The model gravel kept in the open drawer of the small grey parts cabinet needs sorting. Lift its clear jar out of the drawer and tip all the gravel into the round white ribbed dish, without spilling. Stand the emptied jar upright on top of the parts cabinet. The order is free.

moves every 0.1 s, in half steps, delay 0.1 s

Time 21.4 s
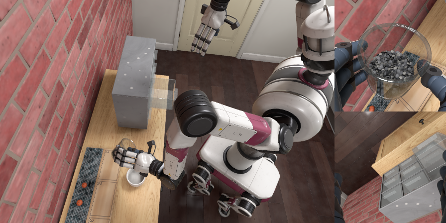C557 R554635423500600500441500419126t500425645i523574647m500574647r477574647e632582438 L475712327418527550551574544064t500543645i523464646m500462647r477462647e527619319

L502566442479510517500
L500560445479510517500
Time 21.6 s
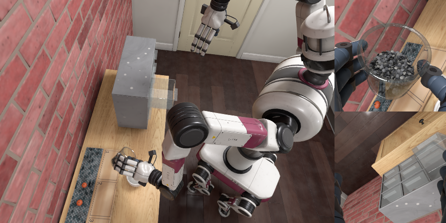C557 R554635423500600500441500419126t500425645i523574647m500574647r477574647e632582438 L475717323418526551548579538064t500543645i523464646m500462647r477462647e525624318

L501554449481508516500
L500548455485506514500
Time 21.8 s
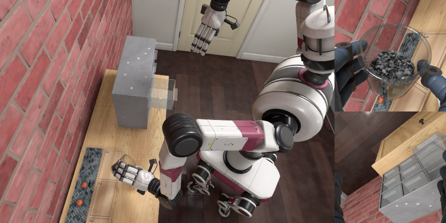C557 R554635423500600500441500419126t500425645i523574647m500574647r477574647e632582438 L475723317418525552545584530064t500543645i523464646m500462647r477462647e523632314

L500540463486506511500
L500528473490504508500
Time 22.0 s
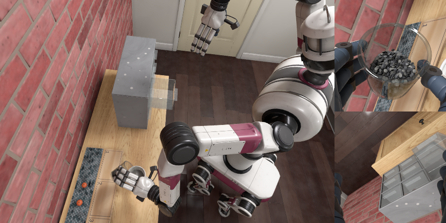C557 R554635423500600500441500419126t500425645i523574647m500574647r477574647e632582438 L475729311418523553540588523064t500543645i523464646m500462647r477462647e522642310

L502518481493502506500
L500508490
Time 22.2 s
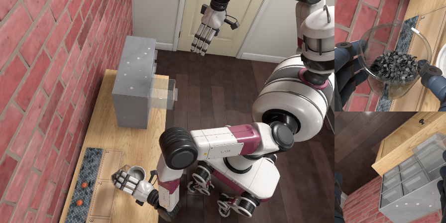C557 R554635423500600500441500419126t500425645i523574647m500574647r477574647e632582438 L475731309418523553539590521064t500543645i523464646m500462647r477462647e522645308

L501504496498500502500
L500500500
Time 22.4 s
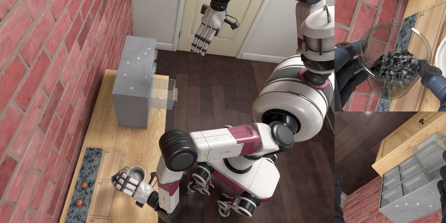C557 R554635423500600500441500419126t500425645i523574647m500574647r477574647e632582438 L475732309418522553538590520064t500543645i523464646m500462647r477462647e522645308

L500498500500500500500
hold
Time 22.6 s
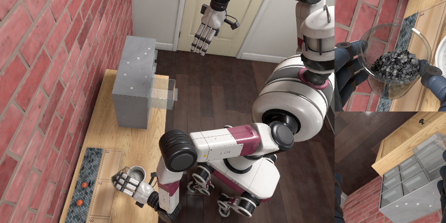C557 R554635423500600500441500419126t500425645i523574647m500574647r477574647e632582438 L475732309418522553538590520064t500543645i523464646m500462647r477462647e522645308

hold
hold
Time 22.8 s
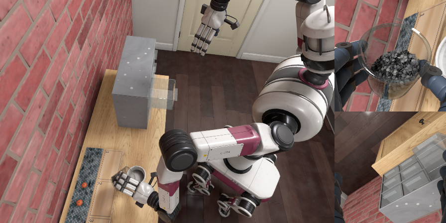C557 R554635423500600500441500419126t500425645i523574647m500574647r477574647e632582438 L475732309418522553538590520064t500543645i523464646m500462647r477462647e522645308

hold
hold
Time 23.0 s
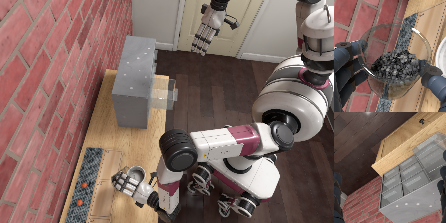C557 R554635423500600500441500419126t500425645i523574647m500574647r477574647e632582438 L475732309418522553538590520064t500543645i523464646m500462647r477462647e522645308

L500500502497502503500
L500500502493502506500
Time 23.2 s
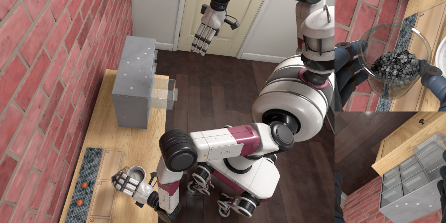C557 R554635423500600500441500419126t500425645i523574647m500574647r477574647e632582438 L475732309418522553537591519064t500543645i523464646m500462647r477462647e522645308

L501500504489504506500
L501500504484504510500
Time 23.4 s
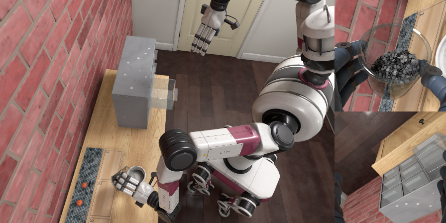C557 R554635423500600500441500419126t500425645i523574647m500574647r477574647e632582438 L475732309418522553536592517064t500543645i523464646m500462647r477462647e522646309

L501500506479506515500
L503500505475506518500
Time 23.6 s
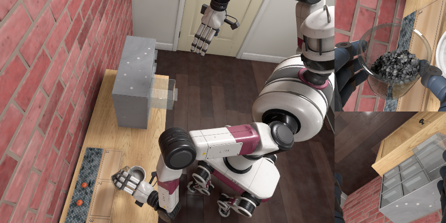C557 R554635423500600500441500419126t500425645i523574647m500574647r477574647e632582438 L476732310418522553531595507064t500543645i523464646m500462647r477462647e521646311

L503500505473508518500
L505502505473508516500
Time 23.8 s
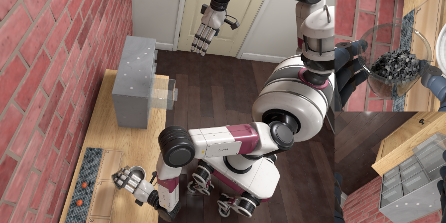C557 R554635423500600500441500419126t500425645i523574647m500574647r477574647e632582438 L476732310418522553526597500064t500543645i523464646m500462647r477462647e521647312

L506502507475506516500
L506502507477506515500
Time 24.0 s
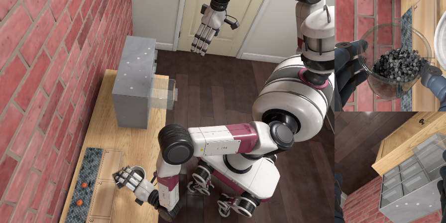C557 R554635423500600500441500419126t500425645i523574647m500574647r477574647e632582438 L476733311419523554520597490064t500543645i523464646m500462647r477462647e521648314

L503502505481506514500
L503502503482504512500
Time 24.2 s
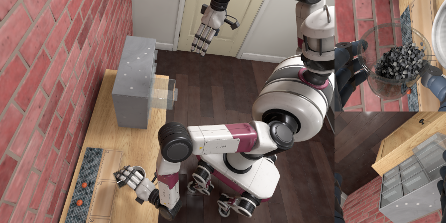C557 R554635423500600500441500419126t500425645i523574647m500574647r477574647e632582438 L477733311419523553515597481064t500543645i523464646m500462647r477462647e520649316

L503502503484504510500
L505502505486504509500
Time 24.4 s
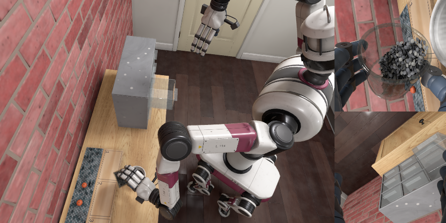C557 R554635423500600500441500419126t500425645i523574647m500574647r477574647e632582438 L477733312418523553509596473064t500543645i523464646m500462647r477462647e520650318

L505502505486504509500
L505502503486504509500
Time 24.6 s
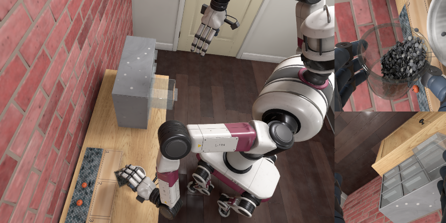C557 R554635423500600500441500419126t500425645i523574647m500574647r477574647e632582438 L478733312418522553506595470064t500543645i523464646m500462647r477462647e520650319

L503502503486504509500
L503502505486504509500
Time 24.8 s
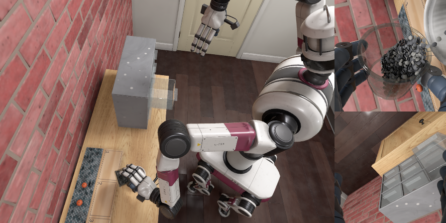C557 R554635423500600500441500419126t500425645i523574647m500574647r477574647e632582438 L478734313418523553503593464064t500543645i523464646m500462647r477462647e520651320

L505502505486504509500
L505502505486504509500
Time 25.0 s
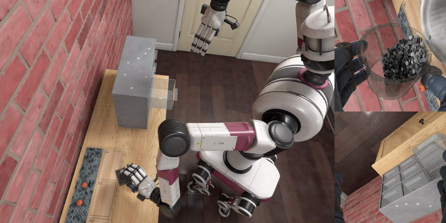C557 R554635423500600500441500419126t500425645i523574647m500574647r477574647e632582438 L478734313419523553499591459064t500543645i523464646m500462647r477462647e520652322

L505500503486504509500
L505500503486504511500
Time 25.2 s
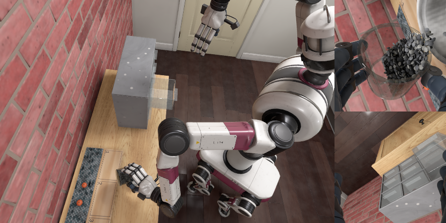C557 R554635423500600500441500419126t500425645i523574647m500574647r477574647e632582438 L479734314419523553495589455064t500543645i523464646m500462647r477462647e520653323

L503498505486504511500
L504498507486504509500e499498506
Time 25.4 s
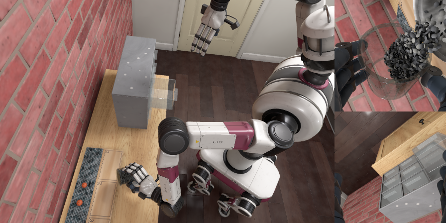C557 R554635423500600500441500419126t500425645i523574647m500574647r477574647e632582438 L479734314418522553491586450064t500543645i523464646m500462647r477462647e520654324

L505496505486504509500e500494498
L505496503486504509500e501494494
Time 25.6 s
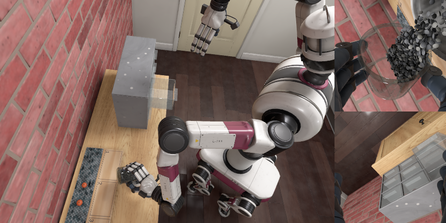C557 R554635423500600500441500419126t500425645i523574647m500574647r477574647e632582438 L480734315418523553487583446064t500543645i523464646m500462647r477462647e519654325

L505496505486504509500e501492496
L505498505486504509500e501494494
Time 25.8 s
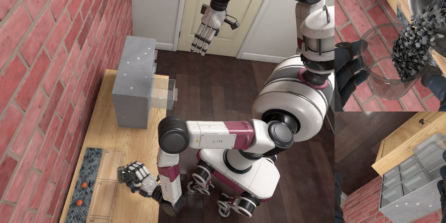C557 R554635423500600500441500419126t500425645i523574647m500574647r477574647e632582438 L480734315418522553483579441064t500543645i523464646m500462647r477462647e520652324

L505498505484504510500e500492492
L505498505482504512500e500488484
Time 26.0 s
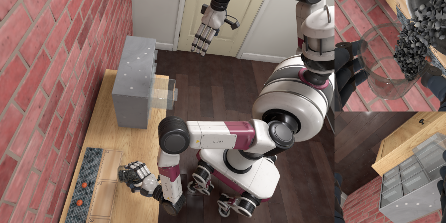C557 R554635423500600500441500419126t500425645i523574647m500574647r477574647e632582438 L481734316418522553480576438064t500543645i523464646m500462647r477462647e520652324

L505496505482506512500e502486479
L507496505484506512500
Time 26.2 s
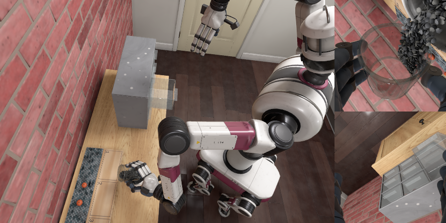C557 R554635423500600500441500419126t500425645i523574647m500574647r477574647e632582438 L481733316418522553476570433064t500543645i523464646m500462647r477462647e520651323

L507498505484504510500e500500502
L505500505485504507500e500494500
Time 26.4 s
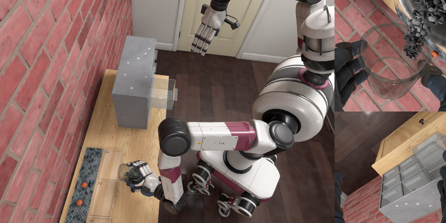C557 R554635423500600500441500419126t500425645i523574647m500574647r477574647e632582438 L482733317418522553471565429064t500543645i523464646m500462647r477462647e520650321

L503498503491502506500e501494487
L502498500495502505500
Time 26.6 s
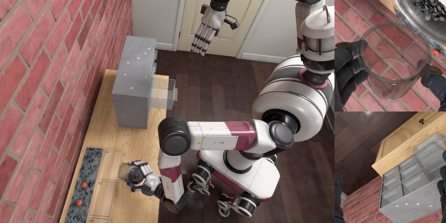C557 R554635423500600500441500419126t500425645i523574647m500574647r477574647e632582438 L482733317419523553469560427064t500543645i523464646m500462647r477462647e520649322

L500498500e501498494
Le501496494
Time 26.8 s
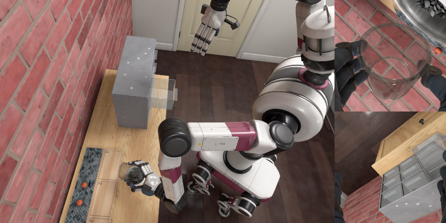C557 R554635423500600500441500419126t500425645i523574647m500574647r477574647e632582438 L483733317418522553467559426064t500543645i523464646m500462647r477462647e520649320

hold
hold
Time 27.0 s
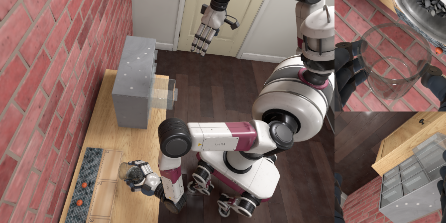C557 R554635423500600500441500419126t500425645i523574647m500574647r477574647e632582438 L482733317418522553467559426064t500543645i523464646m500462647r477462647e520649320

hold
L501494504502498498500
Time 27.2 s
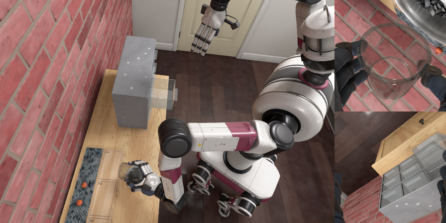C557 R554635423500600500441500419126t500425645i523574647m500574647r477574647e632582438 L482733317418522553467559426064t500543645i523464646m500462647r477462647e520648320

L500488510505498495500
L500478520512496489500
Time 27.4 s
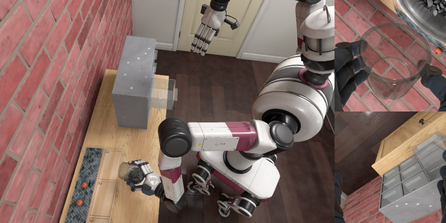C557 R554635423500600500441500419126t500425645i523574647m500574647r477574647e632582438 L482732318418523553469560426064t500543645i523464646m500462647r477462647e520648320

L498468527517494486500
L497460535523494483500
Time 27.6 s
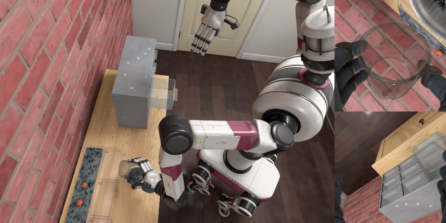C557 R554635423500600500441500419126t500425645i523574647m500574647r477574647e632582438 L482729321418524553474567430064t500543645i523464646m500462647r477462647e520642321

L498454539526492480500
L498452539528492478500
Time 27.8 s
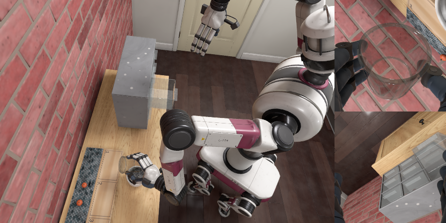C557 R554635423500600500441500419126t500425645i523574647m500574647r477574647e632582438 L482725324419525553479573434064t500543645i523464646m500462647r477462647e521639322

L498452539528492478500
L496454540528490478500
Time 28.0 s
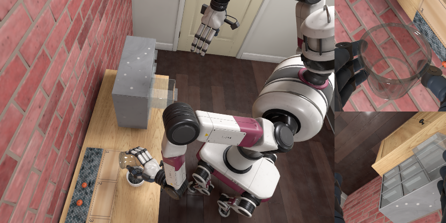C557 R554635423500600500441500419126t500425645i523574647m500574647r477574647e632582438 L482720328419526553488580442064t500543645i523464646m500462647r477462647e523632323

L496454540528490479500
L498452537528490479500
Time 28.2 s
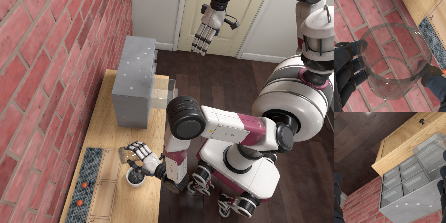C557 R554635423500600500441500419126t500425645i523574647m500574647r477574647e632582438 L482715332419527552497587450064t500543645i523464646m500462647r477462647e525625324

L498452537528490478500
L498452537528490478500
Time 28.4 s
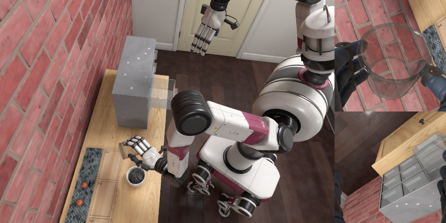C557 R554635423500600500441500419126t500425645i523574647m500574647r477574647e632582438 L481710336419528552506591460064t500543645i523464646m500462647r477462647e527618324

L498452537528490479500
L498452537528490479500
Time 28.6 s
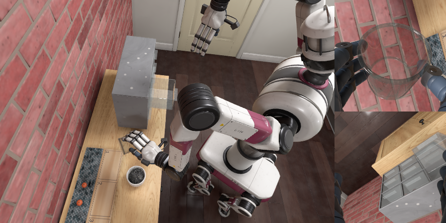C557 R554635423500600500441500419126t500425645i523574647m500574647r477574647e632582438 L481705340420530552515594470064t500543645i523464646m500462647r477462647e531612324

L498452537526490478500
L497450535526488478500
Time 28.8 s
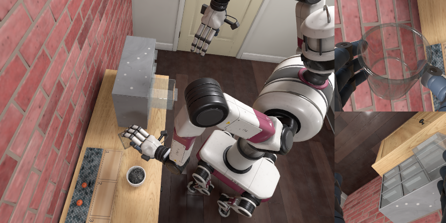C557 R554635423500600500441500419126t500425645i523574647m500574647r477574647e632582438 L481700344420531552523595480064t500543645i523464646m500462647r477462647e535606324

L497450535528488478500
L498452537528488479500
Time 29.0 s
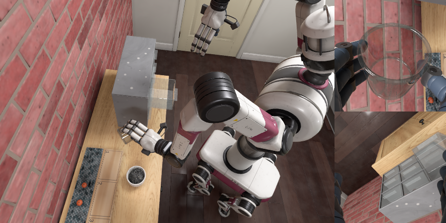C557 R554635423500600500441500419126t500425645i523574647m500574647r477574647e632582438 L481695348420532551532594491064t500543645i523464646m500462647r477462647e539600324

L498452537526488480500
L498452537526488478500
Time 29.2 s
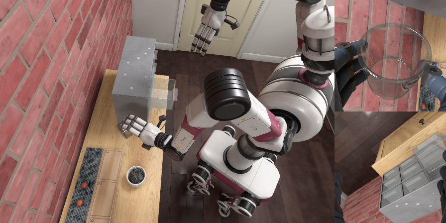C557 R554635423500600500441500419126t500425645i523574647m500574647r477574647e632582438 L480690352421533551540592502064t500543645i523464646m500462647r477462647e544595322

L498450537528488478500
L498452537528488479500
